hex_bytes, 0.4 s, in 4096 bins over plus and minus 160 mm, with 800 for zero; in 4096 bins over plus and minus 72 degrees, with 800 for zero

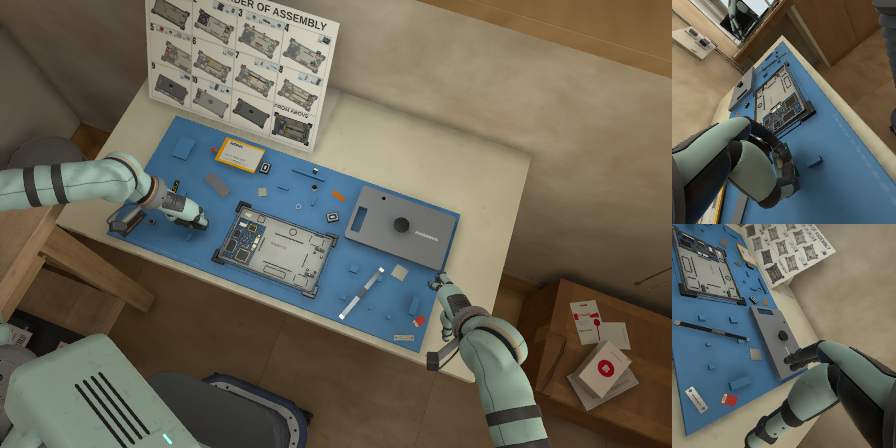R 218 872 177, 0 100 -1, -15 1 99, 81, tips 13 -10 103, 18 89 104, 3 90 105. L -269 964 372, 0 100 -1, -100 0 9, 0, tips 15 -30 91, 16 -47 92, 5 -38 54. Base. Camera 996, 3 93 36, 100 -3 0

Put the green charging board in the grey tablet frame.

8008008008008008000008008008008008008008008008008A853B80B7FE7FC63AFFF80C7E57F48008008008008007F4800800800
